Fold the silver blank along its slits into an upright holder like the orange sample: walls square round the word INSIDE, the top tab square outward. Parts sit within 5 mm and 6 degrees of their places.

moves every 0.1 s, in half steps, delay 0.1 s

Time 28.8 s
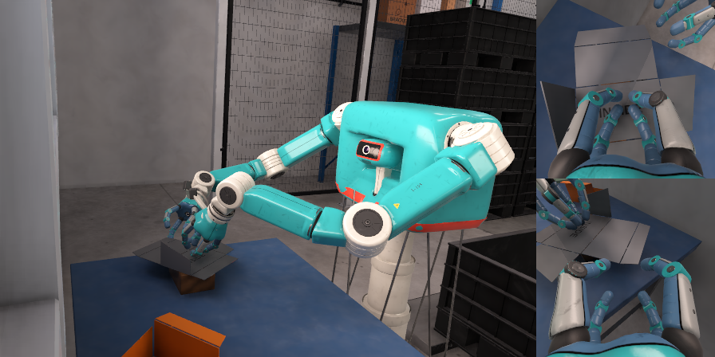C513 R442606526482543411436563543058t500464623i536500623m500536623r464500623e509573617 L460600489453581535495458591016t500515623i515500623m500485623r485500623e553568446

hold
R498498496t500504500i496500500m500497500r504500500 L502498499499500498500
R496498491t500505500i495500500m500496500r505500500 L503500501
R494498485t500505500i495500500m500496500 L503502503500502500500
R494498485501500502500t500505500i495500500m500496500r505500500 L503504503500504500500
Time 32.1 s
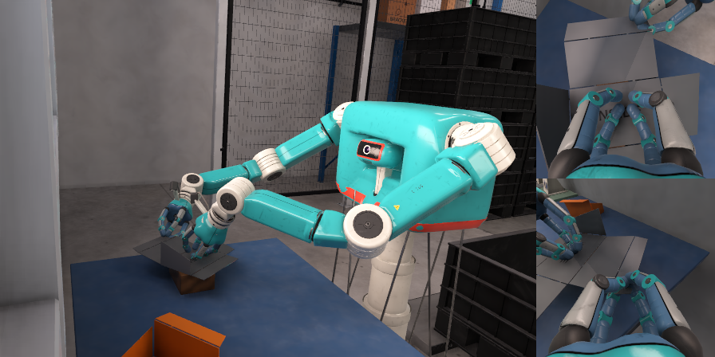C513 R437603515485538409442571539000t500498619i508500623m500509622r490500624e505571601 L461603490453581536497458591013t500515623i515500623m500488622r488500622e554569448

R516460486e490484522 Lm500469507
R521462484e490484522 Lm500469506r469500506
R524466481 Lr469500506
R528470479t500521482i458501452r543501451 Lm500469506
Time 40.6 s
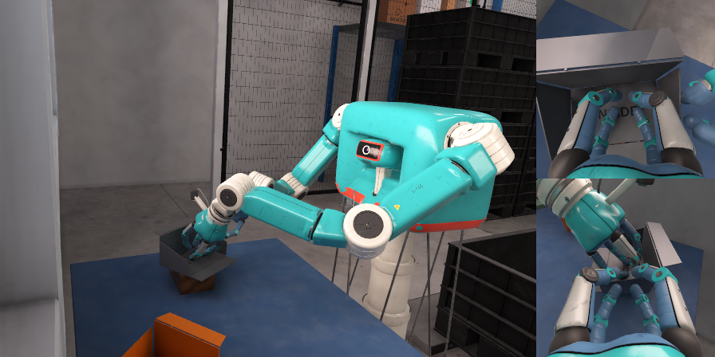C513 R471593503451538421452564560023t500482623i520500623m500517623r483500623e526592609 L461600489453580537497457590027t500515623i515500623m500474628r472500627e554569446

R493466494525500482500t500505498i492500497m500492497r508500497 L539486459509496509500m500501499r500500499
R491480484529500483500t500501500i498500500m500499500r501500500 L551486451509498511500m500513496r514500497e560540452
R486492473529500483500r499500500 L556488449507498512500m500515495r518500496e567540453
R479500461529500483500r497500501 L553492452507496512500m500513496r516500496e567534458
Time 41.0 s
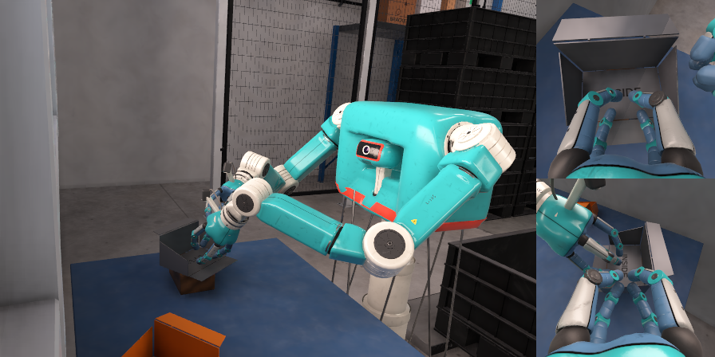C513 R469587502457556430460558571012t500487622i513500622m500512622r488500622e516584602 L468598481446574540498452588029t500515623i515500623m500472628r469500627e564576437

R473502453528500483500m500502501 L546494456509496509500r510500497e563528464
R473504453524500485500 L537500464509498509500m500504498e553526477
R477508458520500487500 L526504475507498512500m500502499
R480518465517498488500 L521508482507498512500
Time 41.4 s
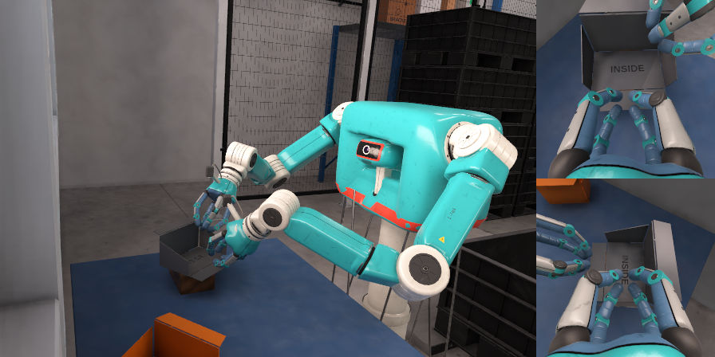C513 R464588493465574443467547582016t500485623i514500623m500514623r486500623e508573587 L478597472439567542500447585017t500515623i515500623m500484624r484500623e577583430

R484532468514498487500 L518512486507496510500
R485542472510500487500 L515516489507496510500
R489546474506500489500 L512516493507498512500
R492544482503500492500 L507518497509498511500
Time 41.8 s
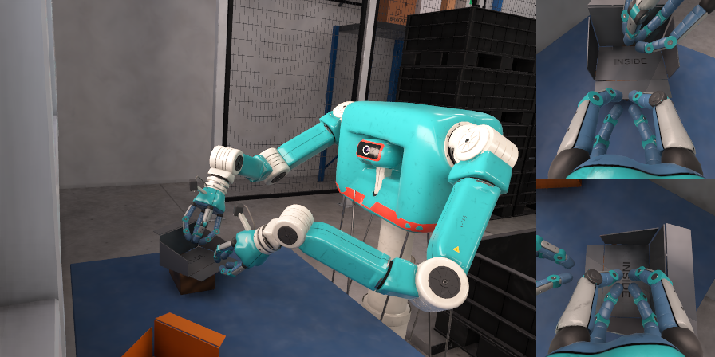C513 R460595486473583451470541586016t500485623i515500623m500514623r486500623e507566575 L481600468433560544502442582016t500515623i515500623m500485623r485500623e585587428

R496538491 L502518499509496511500
R499536498 L499520503507496510500
R501532502500500500500 L500520504504498509500
R503530501 L499518503505498507500
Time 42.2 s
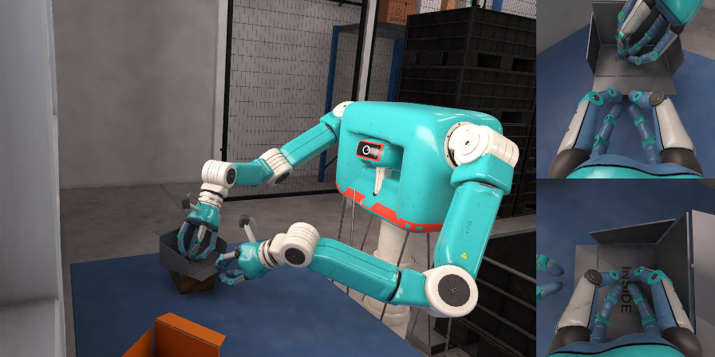C513 R459604483476584452472541586014t500485623i515500623m500512622r487500622e509566570 L482604468427551546506438578016t500515623i515500623m500485623r485500623e591591430

R501532502m500506503r496500502 L498514501
Rm500509504r493500504 L497506499501500502500
R499528503m500511505r491500505 L497502499
Rm500513506r489500506
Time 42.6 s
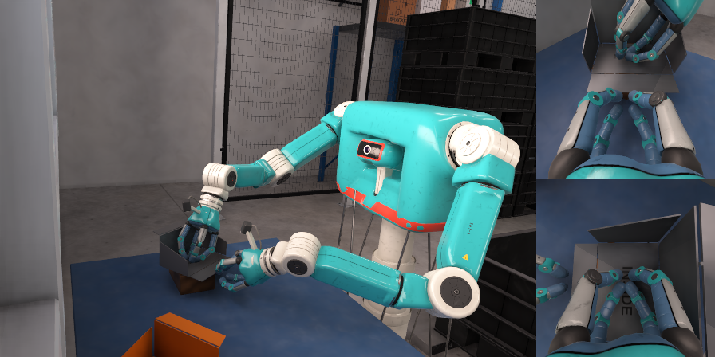C513 R459605483476584451471542586008t500485623i515500623m500507619r492500619e509566570 L482607469425547547507436577016t500515623i515500623m500485623r485500623e592592432

Rm500514507r488500507
Rm500516508r487500507
Rm500518508r485500508
Rm500519508r483500508 L495500498
Rm500521509r482500508
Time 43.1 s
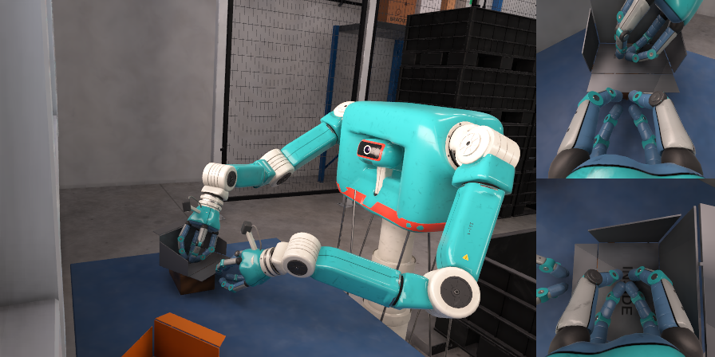C513 R459605483476584451471542586009t500486623i515500623m500507619r492500620e509566570 L482607468425547547507436577016t500515623i515500623m500485623r485500623e592592432

Rm500522509r480500508 L495502498
Rm500524509r479500508
Rm500526509r478500508
Rm500527509r476500508
Rm500529509r475500508 L494498501t500506500i506500500m500493500r494500500
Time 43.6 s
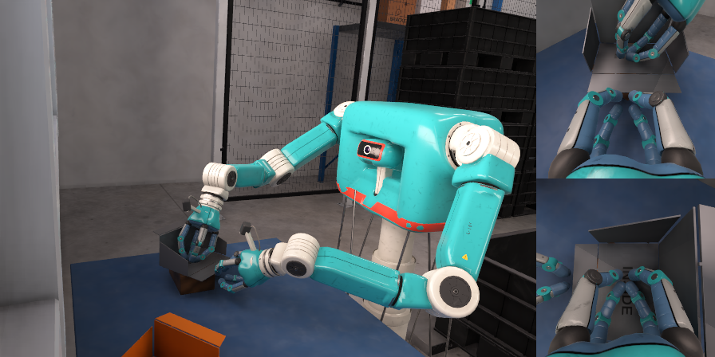C513 R459605482476584451471542586009t500486623i515500623m500508620r492500621e509566570 L481607468425547547507436577016t500515623i515500623m500485623r485500623e592592432

Rm500530509r474500508 L486500504t500510500i510500500m500490500r491500500
R500530504m500531509r473500508 L480500509i509500500
Rm500532508r472500508 L476500510500498500500
Rm500533508r472500508 L474500511499498503500
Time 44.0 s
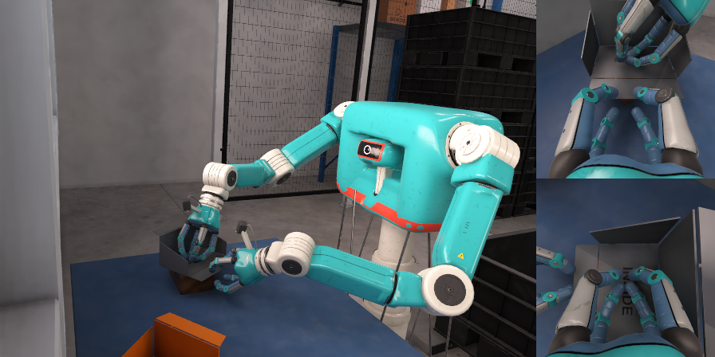C513 R459605482476584451471542586010t500486623i515500623m500509621r490500621e509566570 L478607470425547547507436577033t500524623i523500623m500477623r477500623e590592433

Rm500534508r471500508 L478500510
R499530507m500535508r471500508 L484496507
Rm500536508r470500508 L492486501501500502500
Rm500536507r470500507 L495478498503500503500
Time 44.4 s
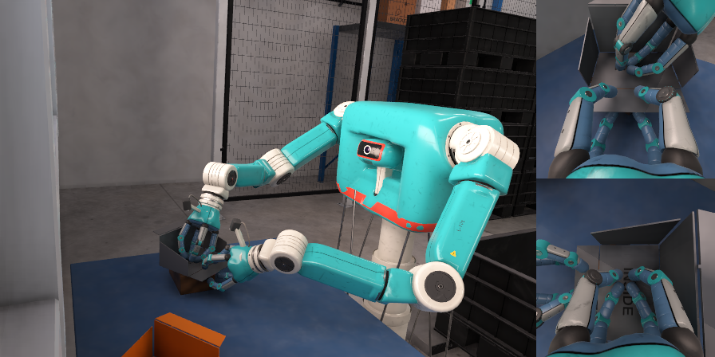C513 R459604482476583451471542586013t500485623i515500623m500511622r488500622e509566570 L475606472424546546508437577036t500525623i525500623m500475623r476500623e586591435

Rr470500507 L495472498504500505500
Rm500535506 L492470501503500507500
R500536509m500535506r471500506 L491468504505500511500m500502499
L489468505507500510500m500505498r505500498
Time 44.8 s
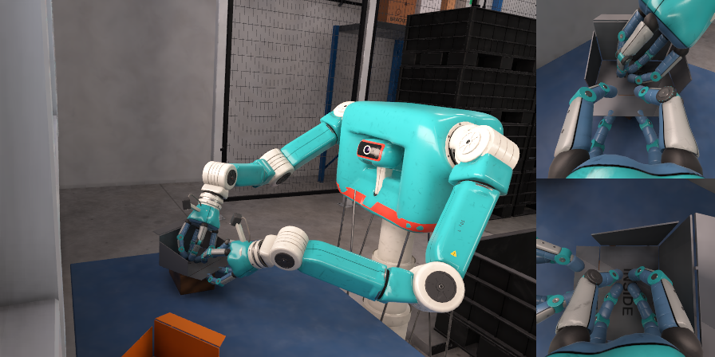C513 R459604482476583450471542586015t500485623i515500623m500514623r485500623e509566570 L474602472423543547510435576040t500525623i525500623m500471624r471500624e586591434

L484472507507500510500m500506498r506500498
R500538509505502496500 L481474511507500510500m500507498r507500498
Rm500534506e503504501 L481478511507500510500m500508498r508500498
L479480512505500511500m500508498r509500498
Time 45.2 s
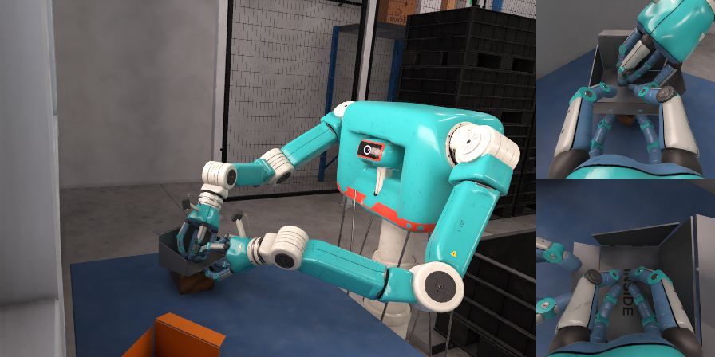C513 R458604482475583451471542586017t500485623i515500623m500515623r484500623e509566570 L473599472421537548514433573040t500525623i525500623m500471624r471500624e586591435

L480482513505500511500m500509498r510500497
Rr474500505 L480484513507498510500m500510498r511500497
Rm500532506r475500505 L480486513507498510500r512500497
L480488513m500510498r513500497
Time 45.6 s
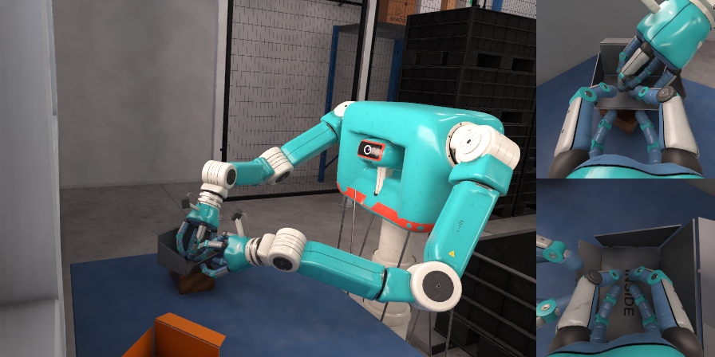C513 R458603482475583451471542586018t500485623i515500623m500517623r482500624e508565570 L471598473419531549517432571039t500525623i525500623m500472624r470500624e585591436

Rm500530506r477500505 L483488512503500507500m500510497r514500496e491502515
Rr478500505 Lm500511497r515500496e493502514
Rm500529506 Lr515500496
Rr479500505 L488490507503500503500r516500496
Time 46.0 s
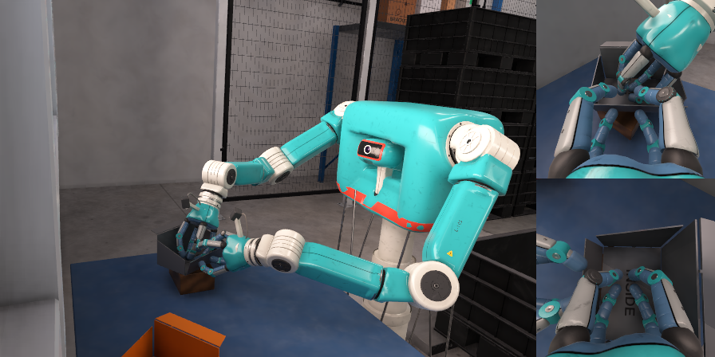C513 R458603482475583451471542586019t500485623i515500623m500517624r482500624e508565570 L470597474418529549518432571036t500525623i525500623m500476623r472500623e585592438

Rm500528506r480500505 L488492507
hold
Rm500527506r481500505 Lm500502499
Rr482500505 Lm500500499
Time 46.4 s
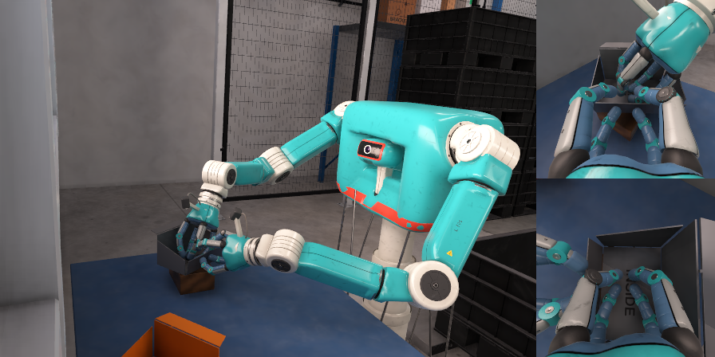C513 R458603482475583451471542586019t500485623i515500623m500517623r482500624e508565570 L470597474418529550519431570029t500525623i525500623m500482621r477500623e585592438

Rm500526506 Lm500498500
Rr483500505 Lm500495502
Rm500525506 L485494505m500494502r509500498
Rm500524506r484500505 L483494505r508500498
Rr485500505 L483494505m500497501
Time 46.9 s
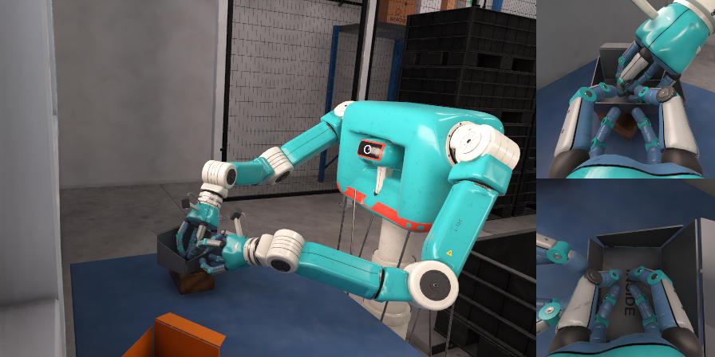C513 R458603482475583451471542586019t500485623i515500623m500517624r482500624e508565570 L470597475418528550519431570032t500525623i525500623m500479622r478500622e584592438

Rm500523507r485500505 Lr507500499
Rr485500505 L487496506r505500499
Rm500523507r486500505 Lr504500500
Rm500523506r486500504 Lr502500500
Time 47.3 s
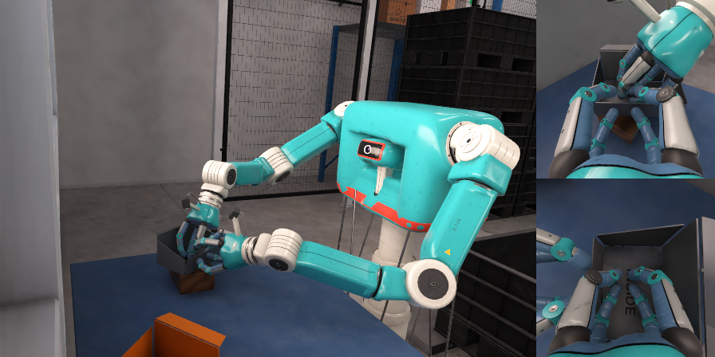C513 R458603482475583451471542586017t500485623i515500623m500516624r484500624e508565570 L469596475418528550519431570035t500525623i525500623m500476623r481500621e583591438

Lr501500501
R504540505 Lm500499500r499500502
Rr486500504 Lr498500502
R504538505 L496498502r497500502
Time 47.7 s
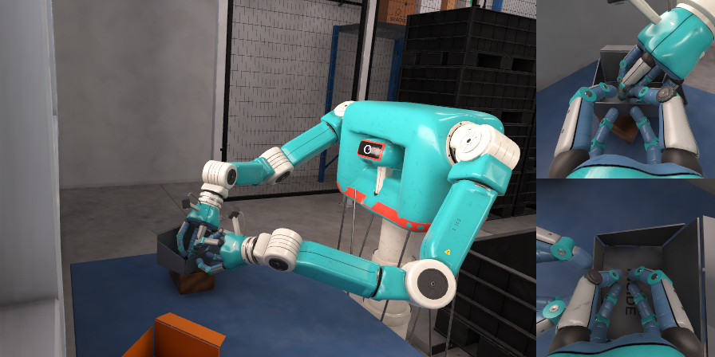C513 R458603482475583451471542586016t500485623i515500623m500515624r484500624e508565570 L468596475418528550519431570035t500525623i525500623m500476623r481500621e583591438

R504534505 L508496492500500500500r496500502
R502524505r487500504 L520494485499500498500r495500502
R501506506m500523505 L529490481498498495500
R498480510504502498500r488500503 L532482484496498491500r498500500
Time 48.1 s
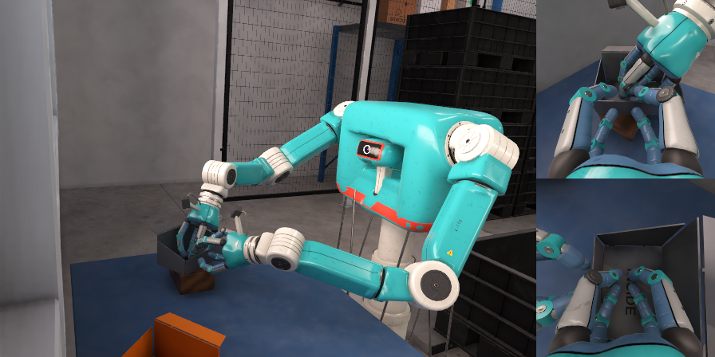C513 R458603482476584451471542586016t500485623i515500623m500515624r484500624e508565570 L470595473418528550519431570036t500525623i525500623m500475623r478500623e585592436

R497450512502502504500 L536474487492500486500
R501426513501504506500m500513502r502500499 L537468486490500483500
R508416514501504508500m500490497r510500497 L539464485489498481500
R514420522501504508500m500481495r511500496e480484524 L540462487488496479500
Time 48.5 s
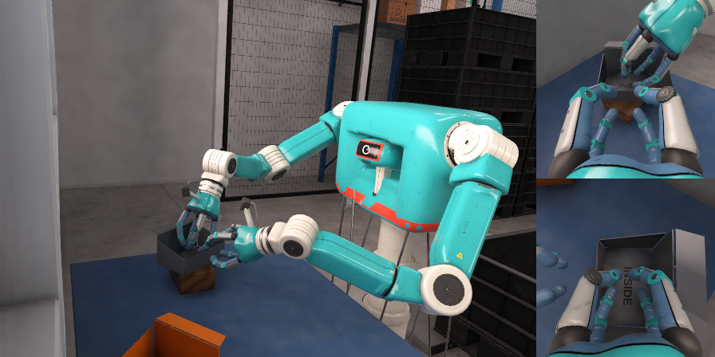C513 R458594484474584453472540587037t500485623i515500623m500536629r474500627e506563572 L478591470421538547512434574036t500525623i525500623m500475623r476500623e589591432

R522432534502502504500m500482495r508500497 L537464490486498478500
R531444545502500499500m500489496 L533466490487498480500
R535452550 L530470489490498483500
R533464545502500499500m500497499 L525476493492498486500
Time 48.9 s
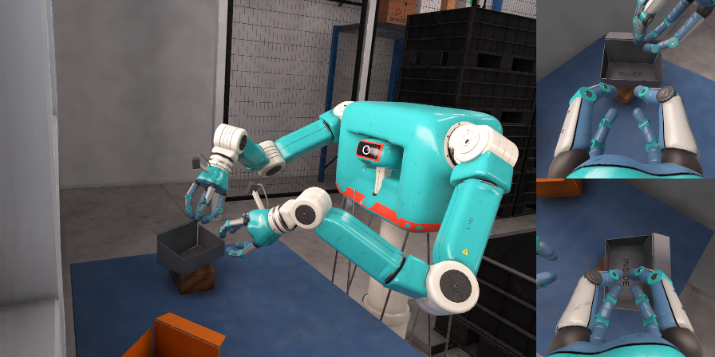C513 R462580491470584454472538588019t500485623i515500623m500517624r484500623e503561578 L486584467427555541500440580036t500525623i525500623m500475623r476500623e588586426

R518480525502500499500 L514486498
hold
R502498499
hold
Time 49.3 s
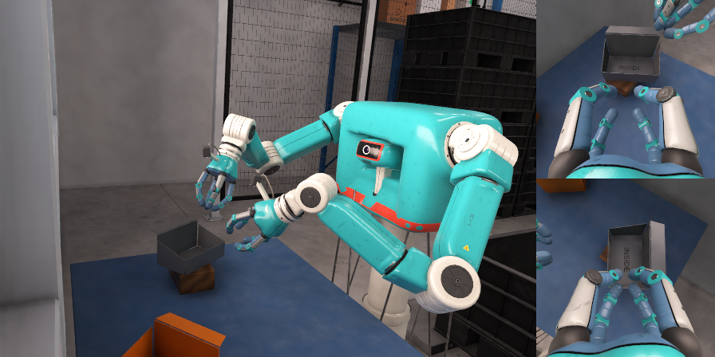C513 R466575497471584455472538588016t500485623i515500623m500515623r485500623e502562583 L489581466430560538496444582036t500525623i525500623m500475623r476500623e586584423

hold
hold
R504496500 L503498501
L505496502
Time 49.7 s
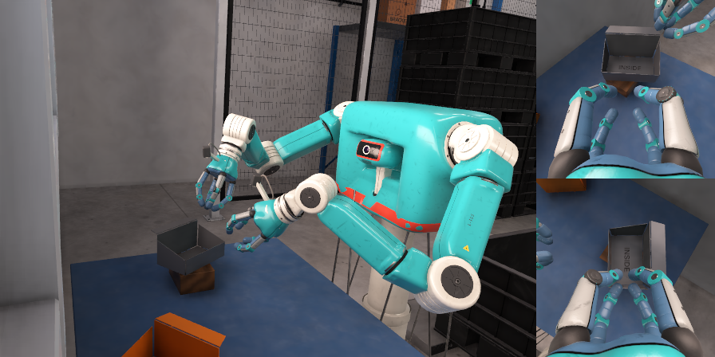C513 R467575497471584455472538588016t500485623i515500623m500515623r485500623e502562583 L489581466430560538496444582036t500525623i525500623m500475623r476500623e586584423

R504496500
hold
R503498501
hold
R509492509t500492500i508500500m500508500r493500500 L506492499498500496500t500507500i507500500m500493500r492500500
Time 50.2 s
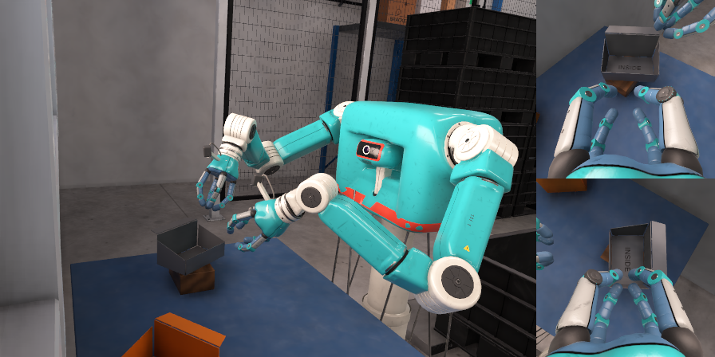C513 R467575497471584455472538588016t500485623i515500623m500515623r485500623e502562583 L490581466430560538496444582036t500525623i525500623m500475623r476500623e587584423

R523480527502500499500t500484500i516500500m500516500r485500500 L516478497495498489500t500515500i516500500m500485500r484500500
R532470543504500498500t500477500i523500500m500523500r477500500 L524466496491498484500t500522500i523500500m500477500r477500500
R537464549503500497500t500474500i527500500m500527500r473500500 L526462495490498483500t500526500i527500500m500473500r473500500
R535468544503500497500t500473500i529500500m500529500r471500500e492496527 L524466494493498484500t500527500i528500500m500472500r472500500e476476491
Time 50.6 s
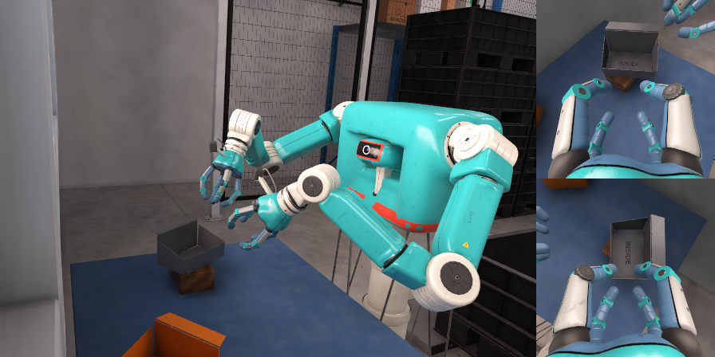C513 R471572502471585456473537589043t500471624i527500623m500527623r473500623e502563586 L492578465434566535492447584062t500538624i537500623m500463624r463500624e584581421

R528476534t500473500i529500500m500529500r471500500 L520474496494498487500t500525499i527500499m500473499r472500499
R518484521502500499500t500473499i529500499m500529499r471500499 L513482499495498493500t500516499r481500499
R509492509t500482499i520500499m500520499 L506490499t500509499i510500499
L503496501499500498500
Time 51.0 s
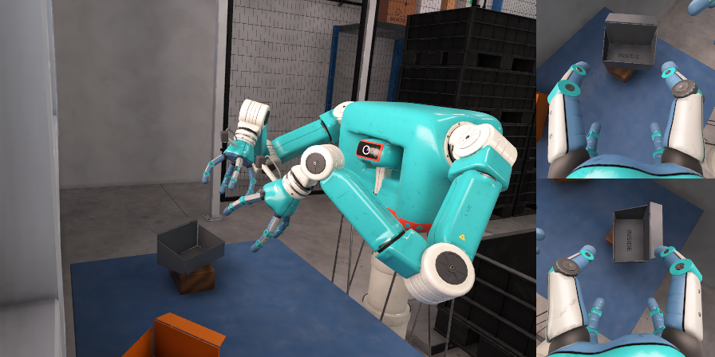C513 R477567509472586457473536589112t500437624i562500624m500562624r438500624e501562590 L497573464440574531486452587125t500570623i569500623m500430623r430500624e580576419

hold
hold
R503496501
hold
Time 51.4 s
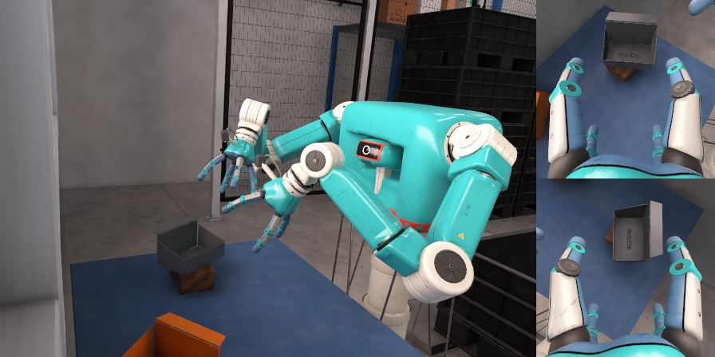C513 R477567509473586457473536589126t500427623i573500623m500573623r427500623e500562591 L497573464440574530485453587126t500573623i573500623m500427623r427500623e580576419

hold
hold
hold
hold
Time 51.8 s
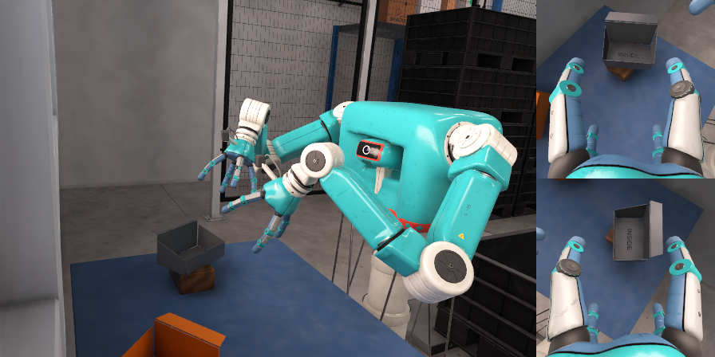C513 R477567509473586457473536589126t500427623i573500623m500573623r427500623e500562591 L497573464440574530485453587126t500573623i573500623m500427623r427500623e580576419

hold
hold
hold
hold
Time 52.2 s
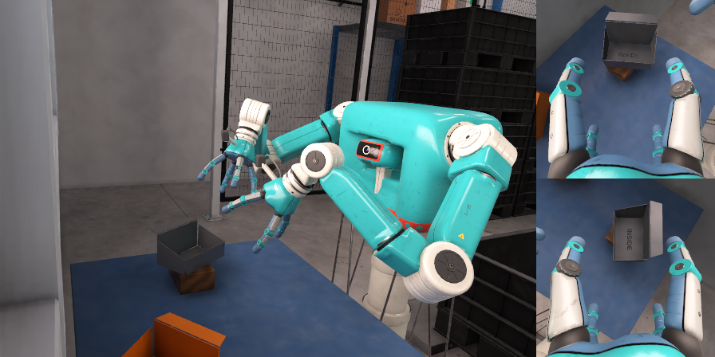C513 R477566509473586457473536589126t500427623i573500623m500573623r427500623e500562591 L497573464440574530485453587126t500573623i573500623m500427623r427500623e580576419

done
